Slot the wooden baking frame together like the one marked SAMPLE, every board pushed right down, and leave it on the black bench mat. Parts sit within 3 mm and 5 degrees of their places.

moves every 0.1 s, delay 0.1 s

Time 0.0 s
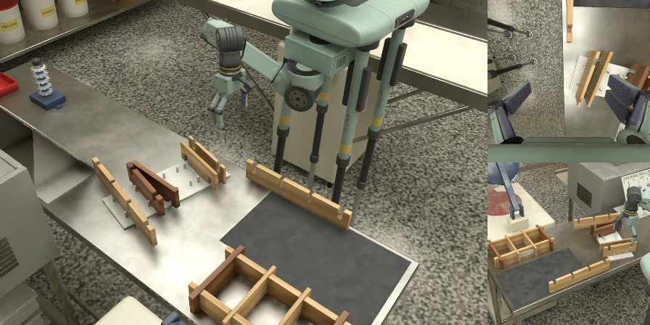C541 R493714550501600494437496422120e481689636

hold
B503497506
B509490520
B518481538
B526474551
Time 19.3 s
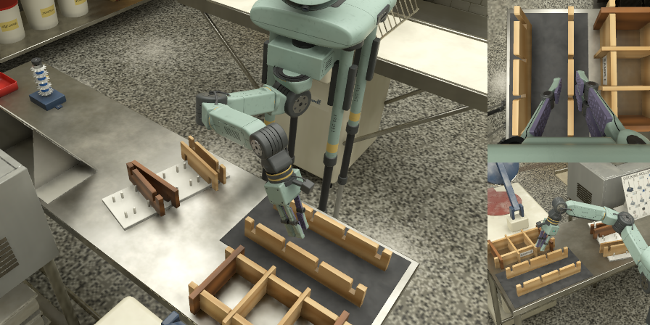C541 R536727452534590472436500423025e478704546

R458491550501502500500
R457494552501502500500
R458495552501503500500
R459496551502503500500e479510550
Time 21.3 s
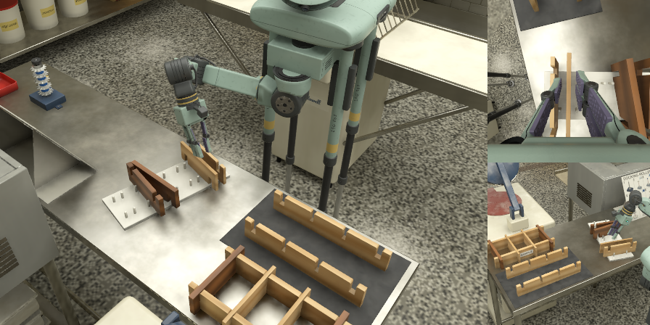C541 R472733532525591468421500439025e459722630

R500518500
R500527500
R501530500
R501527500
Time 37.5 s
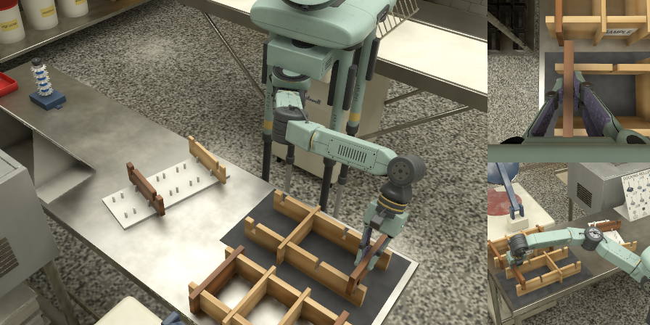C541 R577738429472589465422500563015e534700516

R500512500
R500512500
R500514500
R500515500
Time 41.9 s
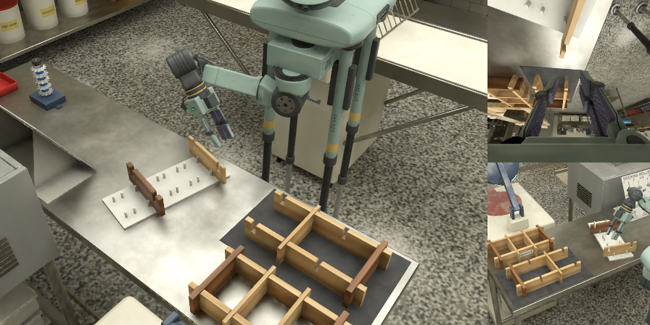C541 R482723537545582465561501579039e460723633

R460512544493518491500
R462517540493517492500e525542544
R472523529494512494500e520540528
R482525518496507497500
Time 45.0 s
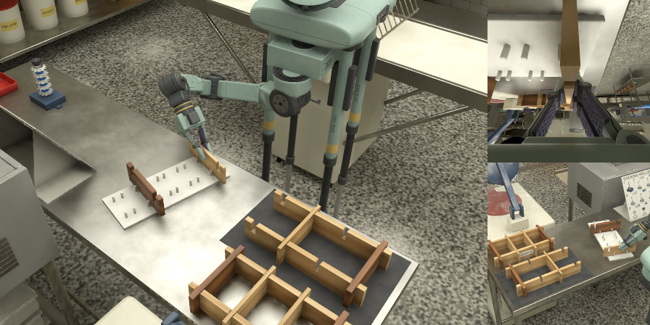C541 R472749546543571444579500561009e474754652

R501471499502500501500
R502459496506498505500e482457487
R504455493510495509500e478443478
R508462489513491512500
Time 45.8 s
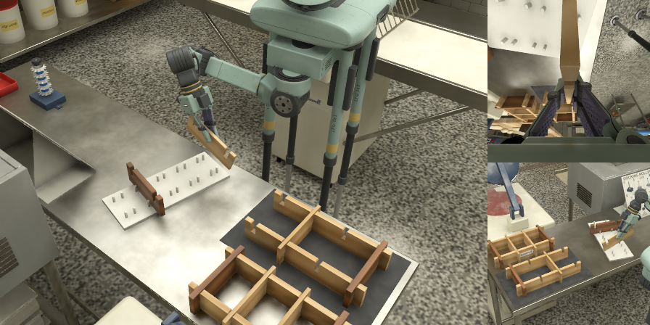C541 R478726539531591473565500576009e463716637

R517492486510483515500
R516493486509482516500
R516493485508482516500
R515494485507482517500e501479460
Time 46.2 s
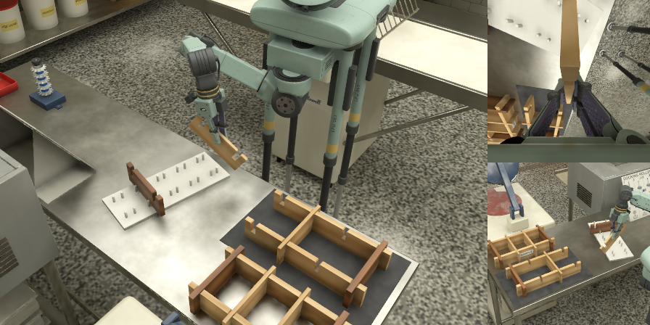C541 R485723533513599493545500590009e464696623

R515495485506482517500e502483462
R514496486504481517500e505483467
R514497486503481517500
R514499486502482518500
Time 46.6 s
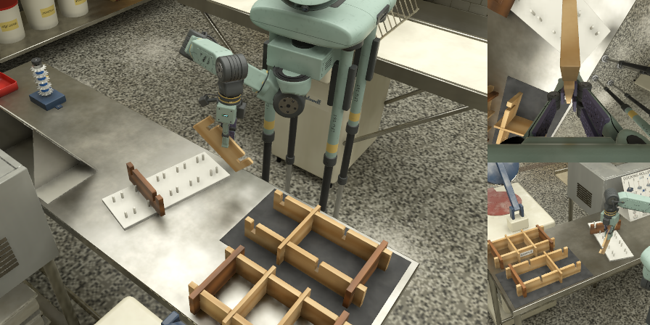C541 R492721526486599502515500599009e466686605

R513502487501483518500
R513504487500482518500
R514506487498482519500
R514508488497482519500e506494481
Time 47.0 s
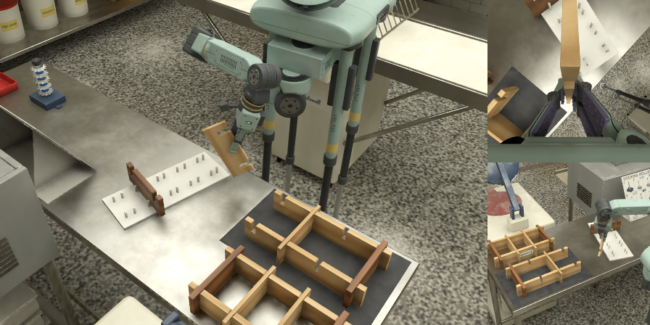C541 R497723521461592496490500599009e470679597

R514510488496483518500e499505476
R514513488495483518500e499506477
R513515488495484517500e502500483
R511517491495486514500e501503484
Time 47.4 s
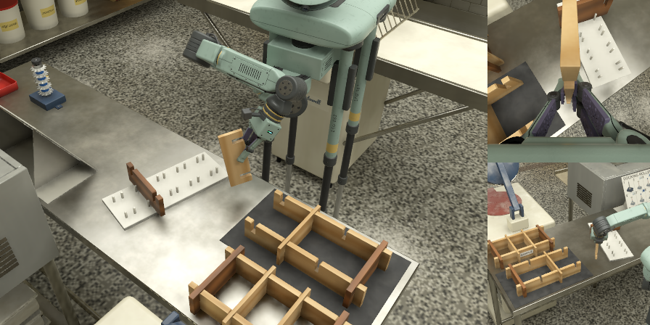C541 R503728516441578479466500594009e471679588

R508518493495490510500e499505486
R505515496497494505500
R502507499
R500502500
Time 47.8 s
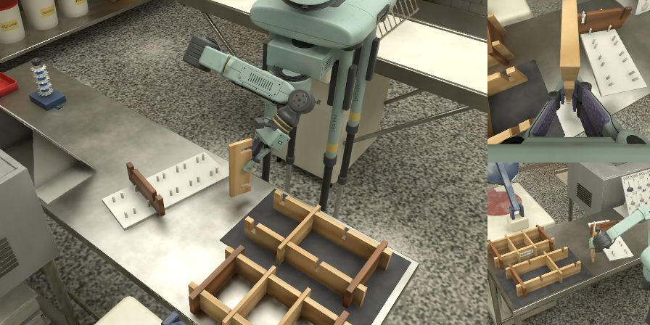C541 R505734514436571469457500590009e470681584

hold
R500500500
hold
R500500501500500501500
R500500500
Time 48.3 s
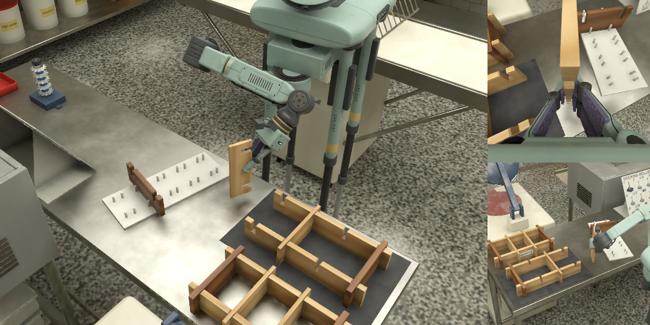C541 R505734514437571469457500590009e470681584

R500503500
R500508500
R500512500
R500511500
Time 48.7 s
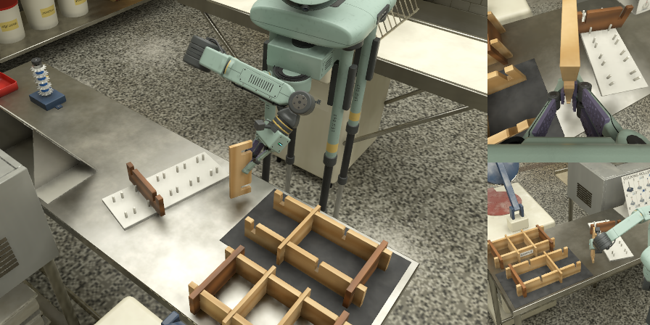C541 R505736514436571470457500590009e470681583

R500508500
R500506500
R500504500
R500502500
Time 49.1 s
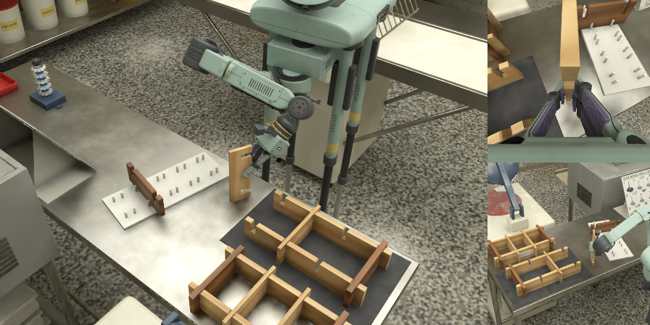C541 R505739514436571469457500590009e470682583

hold
hold
R500502500501500500515
R500501500
R500499499
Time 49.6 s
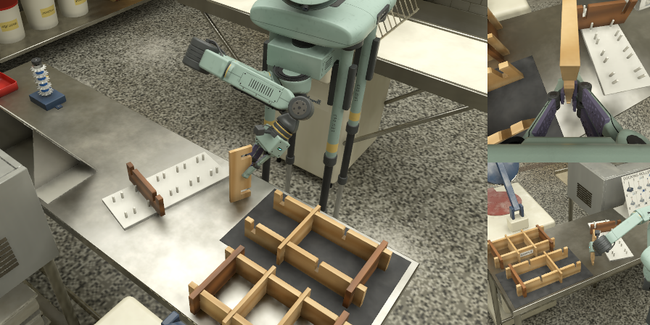C541 R505740514436571470457499590014e470682582

R500498500
hold
R500498500500500499500
R501491501501500496500
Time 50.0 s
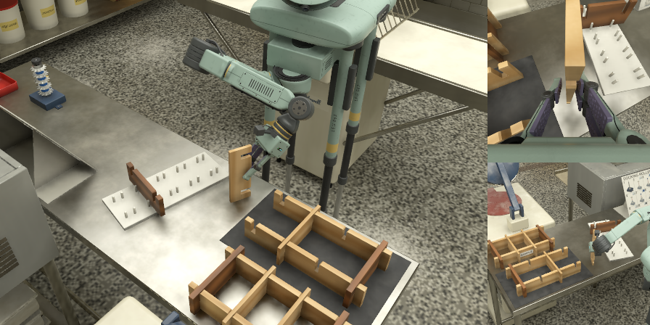C541 R505739514436571470457499590025e470682583

R502485501503500493500
R501483501506500487500
R499484499509500482500
R496487498511500479500
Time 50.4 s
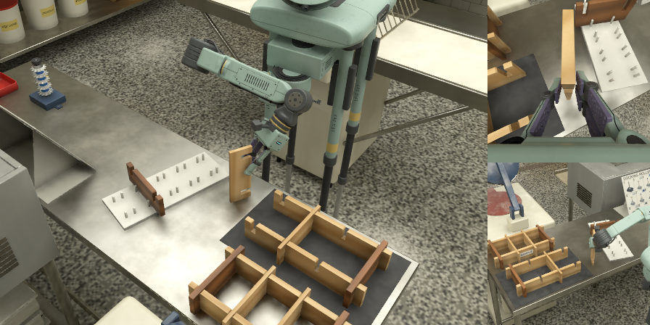C541 R505734514444578473457500590025e468684586

R495491498511500478500
R495493498511500477500e488525499
R495494497511500478500e491521497
R495496497511500477500e496510501
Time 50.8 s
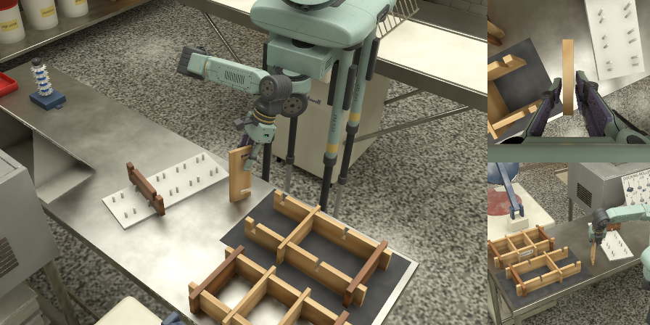C541 R504729513471595486457500590025e463692588

R495497497511501477500e497506502
R495497498511501478500e496511496
R495499498511500478500e497511494
R495501497511499478500e498507496
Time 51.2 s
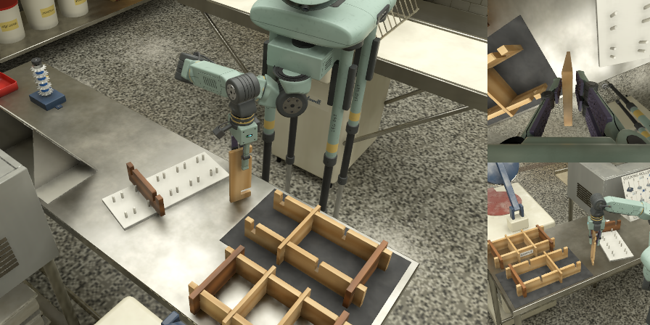C541 R501728512509600504457500591025e461698587

R494500497511500478500e498509493
R494501497511500477500e498509492
R494503497511500477500e498512491
R495504498511500478500e498513490
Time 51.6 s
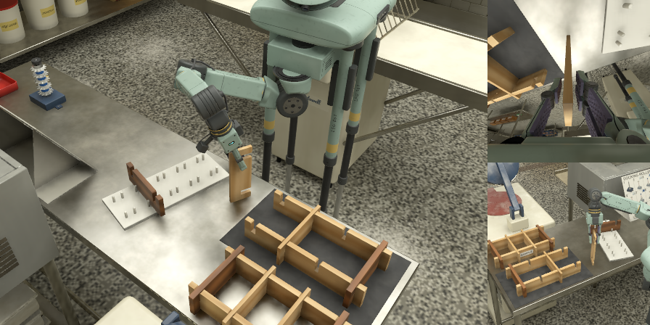C541 R499728511537591517457500590025e460701584

R495506498511500478500e498514489
R495509497511500477500e497520488
R495512497511500478500e498520488
R496521498511500478500e498523489
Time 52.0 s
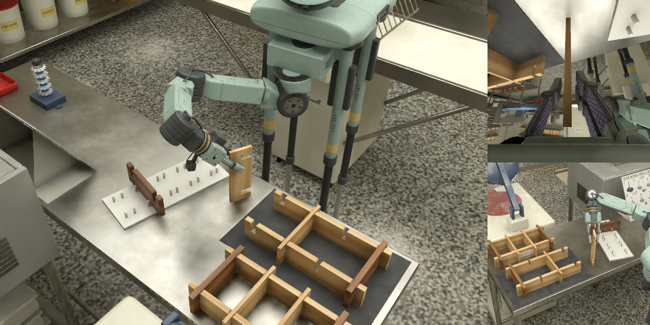C541 R497730510563571530457500590025e459707580

R497529499510500479500e497527491
R500536500508500484500e497528494
R502535501505500491500e497525498
R502524501
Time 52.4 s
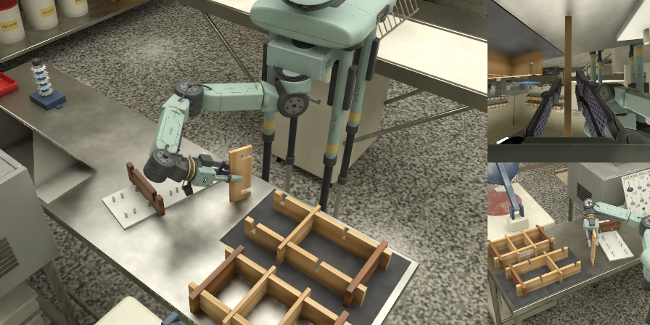C541 R496743510581544539457500590025e458721576

R501510501
R500502500
R500501500
hold
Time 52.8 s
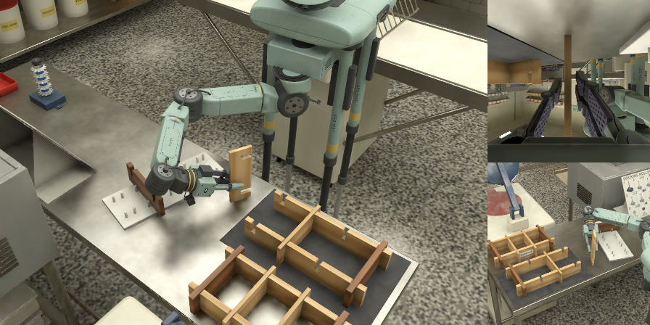C541 R497748510582542539457500590025e458722576

hold
R500499500500500500476
hold
R500500500
hold
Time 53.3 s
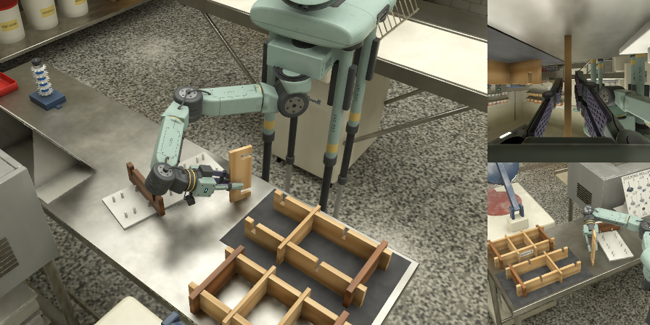C541 R497748510582542539457500590014e458722576

hold
hold
hold
hold
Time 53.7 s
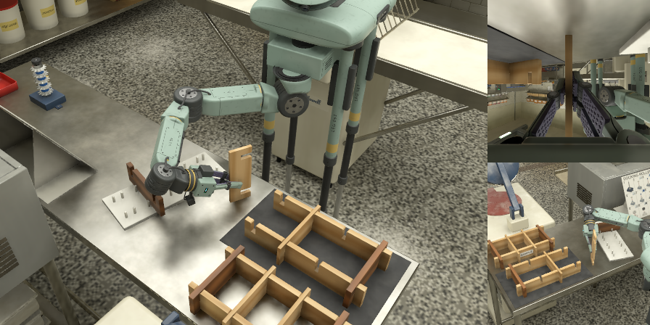C541 R497748510582542539457500590010e458722576

R500498500
R501487500499500501500
R503474499497498504500
R508465499494495510500
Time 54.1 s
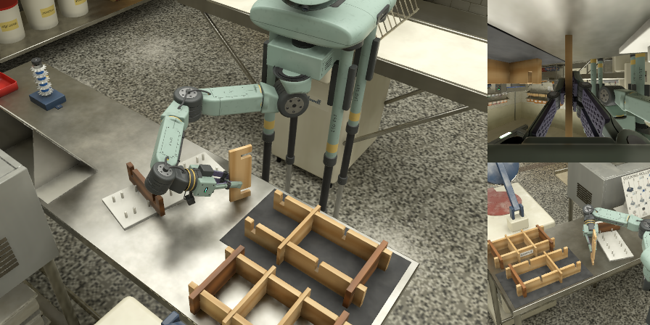C541 R497744510581544539457500590010e458719576

R513463497492492515500
R517468494490491517500
R521472490489491518500
R525478484488492519500
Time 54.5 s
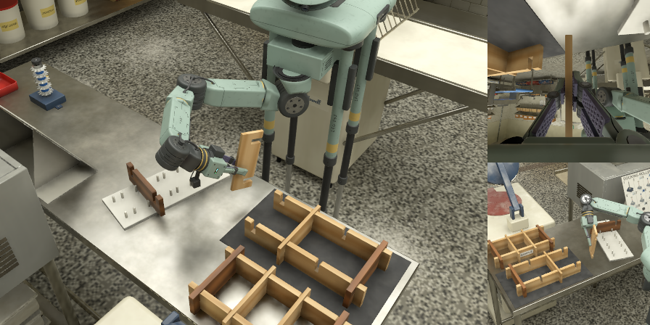C541 R501732508568562540448501586010e461707573

R530481478487493519500
R534484472486494518500
R537486467485495518500
R539488463485495518500e528481470
